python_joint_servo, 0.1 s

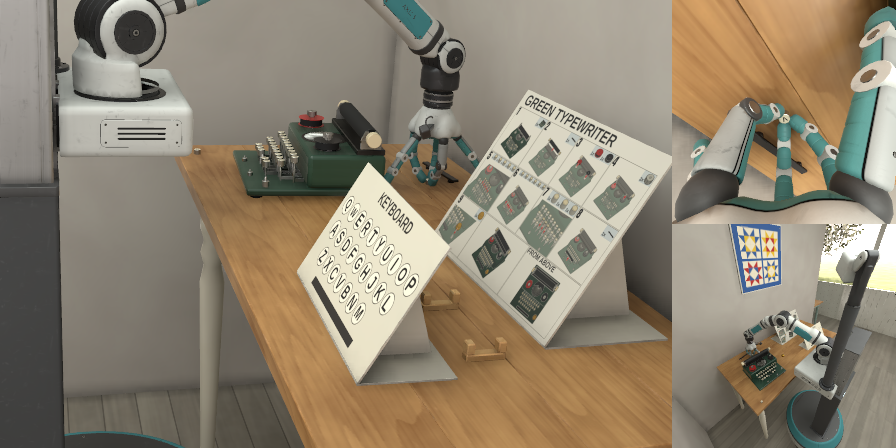R joints -18 59 69 0 52 -75, 693 212 14, 0 0 -100, -5 100 0, 12, tips 0 -13 146, 107 -35 134, 8 12 146, -8 11 146, -107 -35 134. Torso joints 669. Base. Camera -42 -1616 580, 27 91 -33, 96 -26 7
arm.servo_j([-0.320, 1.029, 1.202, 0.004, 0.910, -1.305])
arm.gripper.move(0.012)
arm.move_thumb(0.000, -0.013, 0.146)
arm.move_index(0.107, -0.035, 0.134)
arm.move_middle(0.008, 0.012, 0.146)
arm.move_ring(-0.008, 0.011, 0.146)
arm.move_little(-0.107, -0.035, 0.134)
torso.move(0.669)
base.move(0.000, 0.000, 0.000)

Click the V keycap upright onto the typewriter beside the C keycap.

arm.servo_j([-0.320, 1.030, 1.201, 0.003, 0.910, -1.304])
arm.gripper.move(0.000)
arm.move_thumb(0.000, -0.011, 0.145)
arm.move_index(0.101, -0.033, 0.139)
arm.move_middle(0.006, 0.009, 0.145)
arm.move_ring(-0.007, 0.009, 0.145)
arm.move_little(-0.102, -0.033, 0.138)
